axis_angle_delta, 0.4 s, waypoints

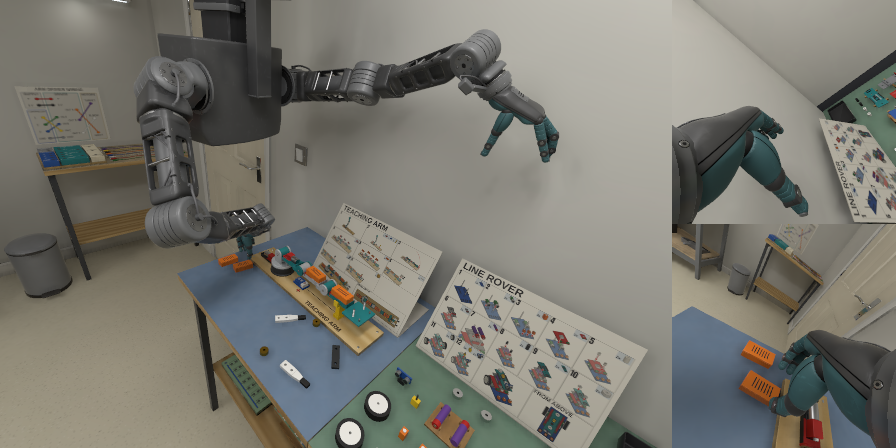R 45 -26 921, -1 0 -100, -91 41 0, 45, tips 15 17 124, 23 76 125, 6 77 125, -10 40 66. L 790 54 1452, 14 25 -96, -99 2 -14, 96, tips 15 12 123, 21 -106 124, 4 -106 125, -13 -107 122. Base. Camera 771 -719 1591, -40 78 -47, 86 50 10

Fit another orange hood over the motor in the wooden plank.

right position: -0.3 -0.6 -1.5; rotation: -0.06 -0.29 -0.96 0.1; gripper: 3.9; thumb: 0.0 0.6 0.0; index: 0.0 -0.3 0.0; middle: 0.0 -0.3 0.0; ring: 0.0 0.0 -0.1
left position: 0.0 0.0 0.0; thumb: 0.0 0.0 0.0; index: 0.0 0.0 0.0; middle: 0.0 0.0 0.0
